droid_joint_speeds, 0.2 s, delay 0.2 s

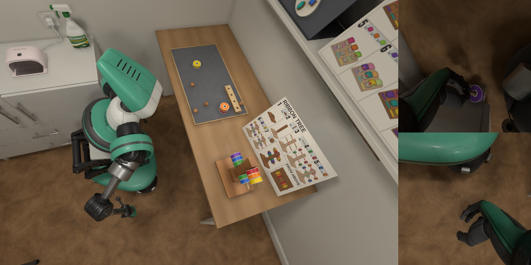R joints -40 38 -6 83 34 -17 -19, -63 -416 241, -61 -25 -76, 69 30 -65, 30, tips 15 24 125, 24 69 126, 6 69 125, -10 40 66, -21 39 59. L joints 35 30 -97 30 80 -30 50, 77 374 113, -81 -23 -54, -35 -55 76, 0, tips 17 -41 123, 24 -54 125, 5 -55 125, -10 -43 56, -22 -42 51. Torso joints 25. Base. Camera 245 -559 1783, 24 37 -90, 95 -30 13

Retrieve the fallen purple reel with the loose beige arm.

[0.00, 0.00, 0.00, 0.00, 0.00, 0.00, 0.00, 0.69, 0.000, 0.000, 0.000, 0.000, 0.000, 0.000, 0.000, 0.000, 0.000, 0.000, 0.000, 0.000, 0.000, 0.000, 0.000, 0.01, 0.01, -0.01, 0.02, -0.01, 0.00, 0.02, 1.00, 0.000, 0.000, 0.000, 0.000, 0.000, 0.000, 0.000, 0.000, 0.000, 0.000, 0.000, 0.000, 0.000, 0.000, 0.000, 0.000, 0.000, 0.000, 0.00]
